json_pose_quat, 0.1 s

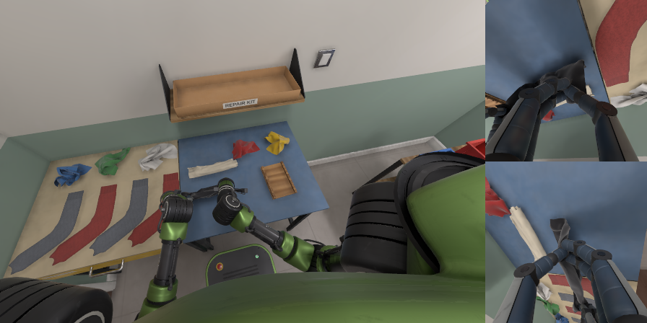R 410 -10 928, 34 4 -94, -92 20 -33, 0, tips 0 -7 145, 12 2 146, -12 4 147. L 411 163 928, 34 -17 -92, 56 83 6, 0, tips 0 6 145, 12 -3 146, -12 -4 147. Base. Camera 98 -16 1669, 51 -12 -85, -23 -97 0
{"right": {"position": [0.410, -0.010, 0.928], "rotation": [0.148, -0.627, 0.759, -0.094], "gripper": 0.000, "thumb": [0.000, -0.007, 0.145], "index": [0.012, 0.002, 0.146], "middle": [-0.012, 0.004, 0.147]}, "left": {"position": [0.411, 0.163, 0.928], "rotation": [0.193, 0.292, 0.936, -0.030], "gripper": 0.000, "thumb": [0.000, 0.006, 0.145], "index": [0.012, -0.003, 0.146], "middle": [-0.012, -0.004, 0.147]}, "base": [0.000, 0.000, 0.000]}

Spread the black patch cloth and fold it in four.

{"right": {"position": [0.409, -0.010, 0.923], "rotation": [0.146, -0.627, 0.760, -0.091], "thumb": [0.000, 0.020, 0.128], "index": [0.012, -0.019, 0.134], "middle": [-0.012, -0.019, 0.134]}, "left": {"position": [0.410, 0.163, 0.924], "rotation": [0.188, 0.293, 0.937, -0.026], "thumb": [0.000, -0.021, 0.128], "index": [0.012, 0.017, 0.134], "middle": [-0.012, 0.019, 0.133]}}
